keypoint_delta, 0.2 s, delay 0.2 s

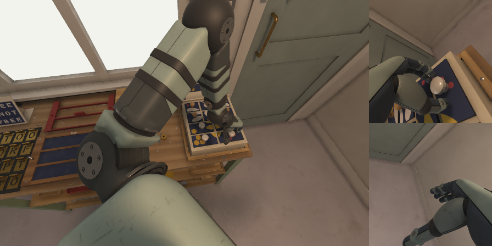R 518 353 -71, 0 100 0, 73 0 69, 81, tips 13 -10 103, 18 89 104, 3 90 105, -11 90 102. L 204 609 324, -1 100 0, -93 -1 -37, 40, tips 12 -13 104, 20 -66 106, 5 -66 105, -9 -34 55. Base. Head 47 58. Camera 712, 0 85 52, 100 0 0

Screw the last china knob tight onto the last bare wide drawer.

R501501499500499500500499500 L502499499526500466478499534t500500500i500499500m500500500r500500500 B500500500 E500500
